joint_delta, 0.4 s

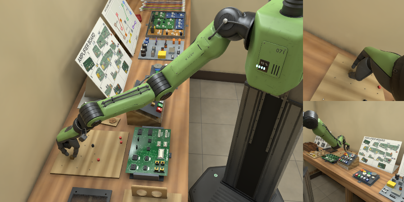R joints 31 30 64 -70 53, 596 -494 35, 7 4 -100, 47 -88 0, 6, tips 15 32 125, 16 62 125, 6 44 75, -10 40 66. Torso joints 714. Base. Camera 935 222 894, -58 -51 -64, -65 76 -2

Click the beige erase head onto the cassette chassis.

R499500498504501496t500505500i500496500m500500500r500500500 B500500500
